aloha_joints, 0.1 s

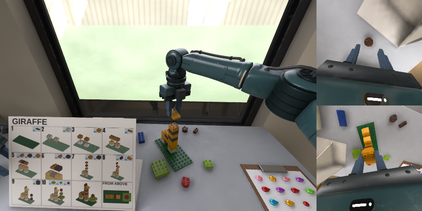R joints 102 9 -95 60 101 -93 21, 560 -41 958, 1 0 -100, 49 -87 0, 30. L joints 88 87 -99 77 104 -76 -78, 391 570 814, 9 -18 -98, -91 -41 0, 51. Torso joints 303. Base. Camera 119 4 1254, 85 4 -52, 4 -100 0
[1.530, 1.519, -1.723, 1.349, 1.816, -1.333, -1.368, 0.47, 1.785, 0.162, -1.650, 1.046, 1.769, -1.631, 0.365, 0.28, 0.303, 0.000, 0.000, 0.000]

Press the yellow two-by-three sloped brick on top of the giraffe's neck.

[1.531, 1.520, -1.722, 1.351, 1.814, -1.335, -1.366, 0.47, 1.773, 0.210, -1.651, 1.148, 1.760, -1.610, 0.418, 0.01, 0.303, 0.000, 0.000, 0.000]
